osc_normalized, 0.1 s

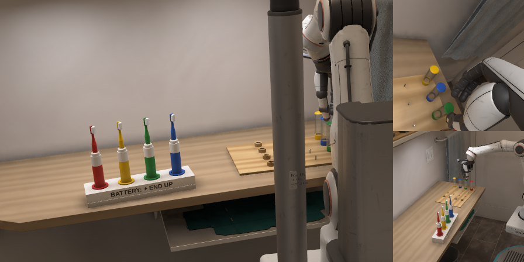R 680 -119 134, -1 1 -100, 71 -71 -1, 35, tips 22 38 176, 34 94 178, 9 95 178, -14 57 94, -31 56 84. Camera -913 320 639, 95 -2 -31, -4 -100 -8

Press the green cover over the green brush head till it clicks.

[-0.001, -0.001, -0.019, 0.000, 0.000, 0.000, 0.49, 0.000, 0.000, 0.000, 0.000, 0.000, 0.000, 0.000, 0.000, 0.000, 0.000, 0.000, 0.000, 0.000, 0.000, 0.000]
